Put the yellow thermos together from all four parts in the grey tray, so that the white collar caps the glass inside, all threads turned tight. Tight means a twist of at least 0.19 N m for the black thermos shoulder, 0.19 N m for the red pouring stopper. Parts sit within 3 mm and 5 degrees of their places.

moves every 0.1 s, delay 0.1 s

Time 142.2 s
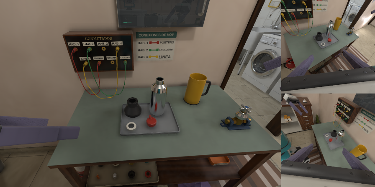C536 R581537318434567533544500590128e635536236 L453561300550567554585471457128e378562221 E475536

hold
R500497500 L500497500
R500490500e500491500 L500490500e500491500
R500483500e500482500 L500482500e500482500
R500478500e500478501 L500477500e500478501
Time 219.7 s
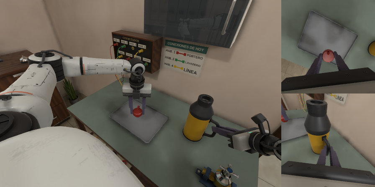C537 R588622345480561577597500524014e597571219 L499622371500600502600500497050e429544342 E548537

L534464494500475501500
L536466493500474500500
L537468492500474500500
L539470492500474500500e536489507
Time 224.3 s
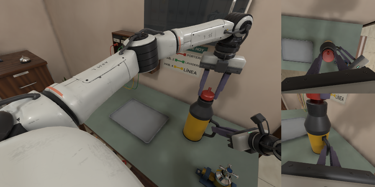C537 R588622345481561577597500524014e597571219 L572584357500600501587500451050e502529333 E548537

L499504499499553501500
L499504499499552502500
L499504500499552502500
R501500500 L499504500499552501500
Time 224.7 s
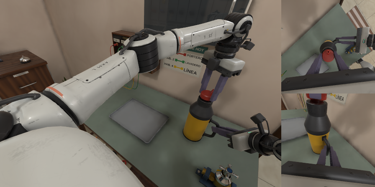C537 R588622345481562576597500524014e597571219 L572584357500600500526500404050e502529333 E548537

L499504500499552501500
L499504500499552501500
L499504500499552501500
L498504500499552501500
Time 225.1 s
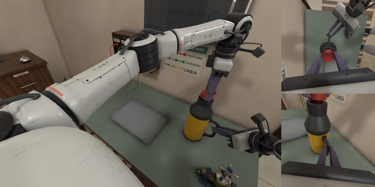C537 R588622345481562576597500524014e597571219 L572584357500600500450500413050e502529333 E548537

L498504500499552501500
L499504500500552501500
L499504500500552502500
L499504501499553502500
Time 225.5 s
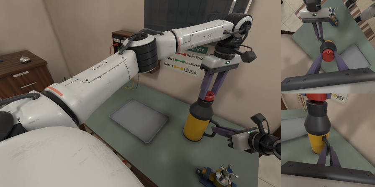C537 R588622345481562576597500524014e597571219 L572584356500600500403500475050e502530333 E548537

L499504501499553501500
L499504500500552501500
L499504500500552502500
L499504500500550502500
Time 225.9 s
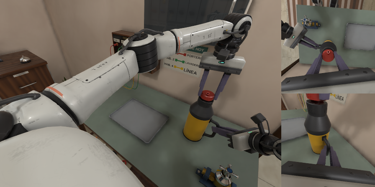C537 R588623345481562576597500524014e597571219 L572584356500600500414500552050e502530333 E548537

L499504501500541501500
L499504501500530501518
L500504501500518501500
L500504500501509501500
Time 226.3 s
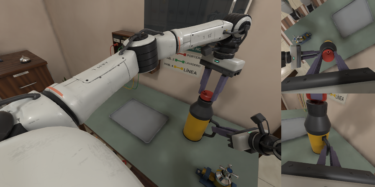C537 R588622345481562576597500524014e597571219 L572584357500600499451501587050e502530333 E548537

hold
hold
hold
hold
hold
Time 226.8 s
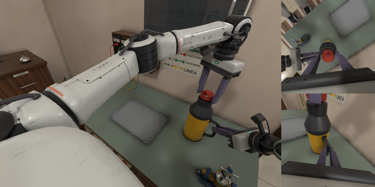C537 R588622345481562576597500524014e597571219 L572585356499600500458499591068e502530333 E548537

L500499500500478500500
L500499500500455500500
L500499500500448500500
L500500500500447500500
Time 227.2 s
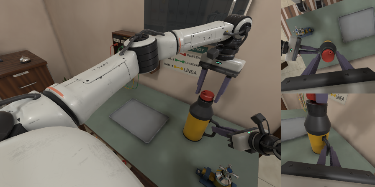C537 R588622345481562576597500524014e597571219 L572585357499600500424499565068e502530333 E548537

L500500500501447500500
L500500500501447500500
L500499500500447500500
L500499500500447500500
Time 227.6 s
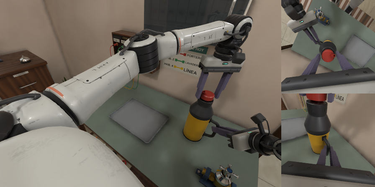C537 R588622345481562576597500524014e597571219 L572585357499600500400499499068e502530333 E548537

L500500500501448500500
L500500500501448500500
L500500500500447500500
L500500500500447500500
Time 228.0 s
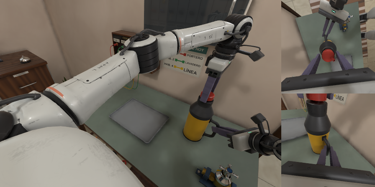C537 R588622345481562576597500524014e597571219 L572585357499600500440499420068e502530332 E548537

L500500500501447500500
L500499500501448500500
L500499500501448500500
L500500500501447500500
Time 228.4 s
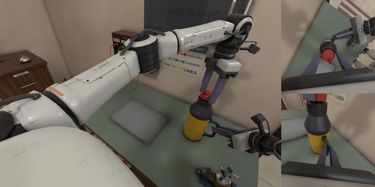C537 R588622345481562576597500524014e597571219 L572584357499600500517500401068e502530332 E548537

L500500500501447500500
L500500500500447500500
L500499500500447500500
L500500499501448500500
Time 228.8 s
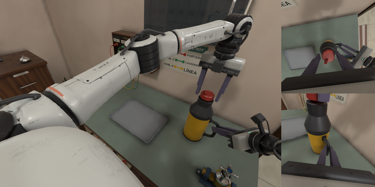C537 R588622345481562576597500524014e597571219 L572584357499600500577501437068e503530332 E548537

L500500500501448500500
L499500500501447500500
L500499500500447500500
L500499500500447500500
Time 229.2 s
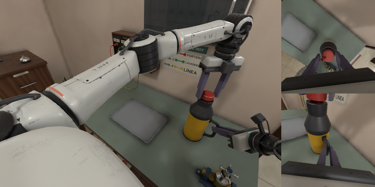C537 R588622345481562576597500524014e597571219 L572584356499600500597501522068e502530333 E548537

L500500500501447500500
L500500500501448501500
L500500500500448500500
L500499499500449500500
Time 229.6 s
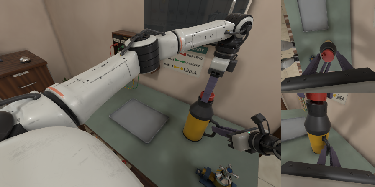C537 R588622345481562576597500524014e597571219 L572584357499600500551501586068e503530332 E548537

L499499500500459500500
L500499500501471500460
L500500500500483500460
L500500500500492500460
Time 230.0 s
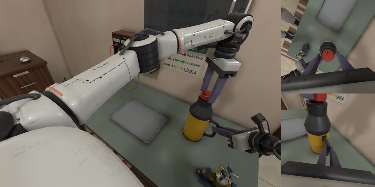C537 R588622345481562576597500524014e597571219 L572584357499600500498500600067e502529332 E548537

L500500499500497500460
L500500500500500500490
L500500500500500500490
L500500500500500500490
hold
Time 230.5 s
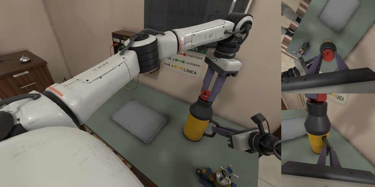C537 R588622345481562576597500524014e597571219 L572584356499600500493500600050e502530332 E548537

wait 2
L500500500500523500500
L500501500500545500500
L500501500500552500500
L500501500499553500500
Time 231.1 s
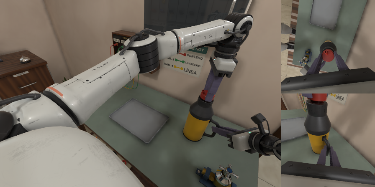C537 R588622345481561576597500524014e597571219 L572584357499600500536500593050e502530333 E548537

L500501500499553500500
L500501499499553501500
L499501499499553501500
L499501499499552501500
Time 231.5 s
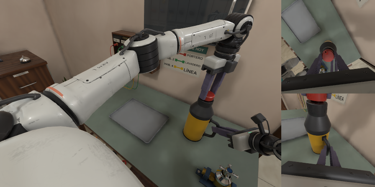C537 R588623345481561576597500524014e597571219 L572584357499600501593500537050e502530332 E548537

L499501500499552501500
L499501500499553501500
L499501500499553501500
L499501500499553502500
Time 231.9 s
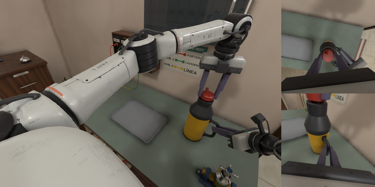C537 R588622345481562576597500524014e597571219 L572584357500600500595500468050e502530333 E548537

L499501500499553502500
L499501500500553501500
L499501500500553500500
L499501500500552500500
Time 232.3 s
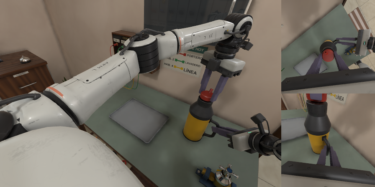C537 R588622345481561576597500524014e597571219 L572584357499600500532500405050e502530333 E548537

L499501500500552501500
L500501500499553501500
L500501500499553501500
L499501500499553501500
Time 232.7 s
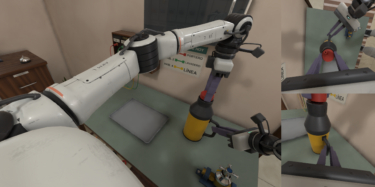C537 R588622345481562576597500524014e597571219 L572584357499600500463500407050e502530333 E548537

L499501500499553501500
L499501500499553501500
L499501500499553501500
L499501500499552501500
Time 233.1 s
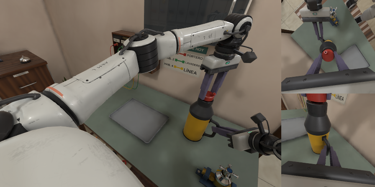C537 R588622345481562576597500524014e597571219 L572584357500600500404500473050e502530333 E548537

L499501499499552501500
L499501499499553502500
L499501500500553502500
L499501500500551501500
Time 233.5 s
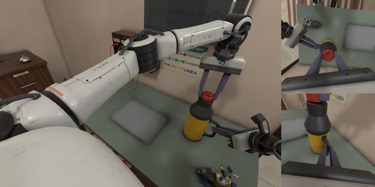C537 R588623345481562576597500524014e597571219 L572584356500600500414500551050e502530333 E548537

L499501500500541501500
L499501500500530501518
L500501500500518501500
L500500500500508501500
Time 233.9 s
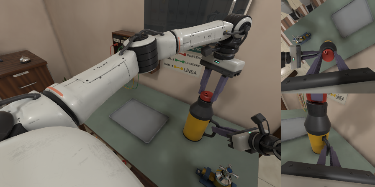C537 R588622345481562576597500524014e597571219 L572584356500600500455500589050e502530333 E548537

hold
L500500500
hold
hold
hold
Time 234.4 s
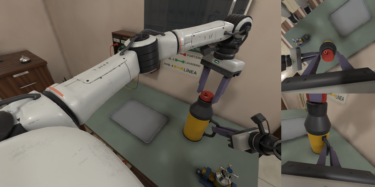C537 R588622345481562576597500524014e597571219 L572585357499600500458500591068e502530332 E548537

hold
L500500500501478500500
L500500500501455500500
L500500500500447500500
L500500500500447500500
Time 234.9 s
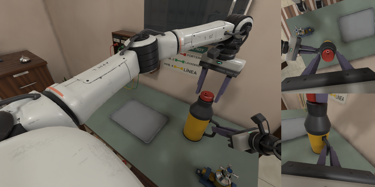C537 R588622345481562576597500524014e597571219 L572585357499600500423499564068e502530332 E548537

L500500500501447500500
L500500500501447500500
L500500500500447500500
L500500500500447500500
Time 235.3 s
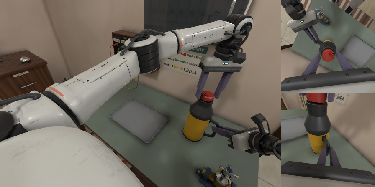C537 R588622345481562576597500524014e597571219 L572585357499600500401499488068e502530332 E548537

L500500500501447500500
L499500500501447500500
L499500500501448500500
L500500500501448500500
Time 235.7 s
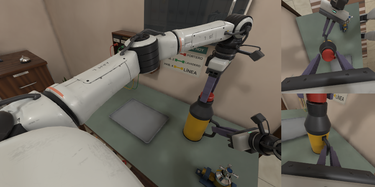C537 R588622345481562576597500524014e597571219 L571585357499600500441499419068e502530332 E548537

L501500500501447500500
L500500500500447500500
L500500500500447499500
L500500500501447500500
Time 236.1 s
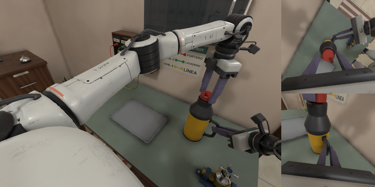C537 R588622345481562576597500524014e597571219 L572585357499600500518500402068e503530332 E548537

L500500500501447500500
L500500499501447500500
L499500500501447500500
L500500500501447500500
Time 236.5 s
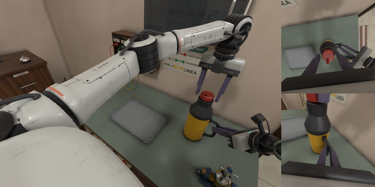C537 R588622345481562576597500524014e597571219 L572585356499600500578501438068e502530333 E548537

L500500500500447500500
L500500500500448500500
L500500500501448500500
L500500500501447500500
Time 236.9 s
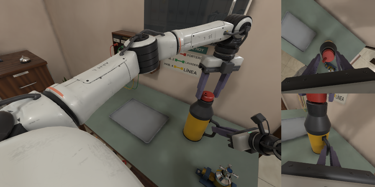C537 R588622345481562576597500524014e597571219 L572585357499600500597501524068e502530333 E548537

L500500500500447500500
L500500500500447500500
L500500499500447500500
L500500499501449500500
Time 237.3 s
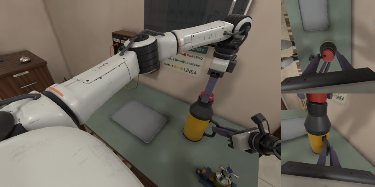C537 R588622345481562576597500524014e597571219 L572585357499600500549500587068e502530333 E548537

L500500500501459501500
L500499500500471500460
L500499500500483500460
L499500500500492500460
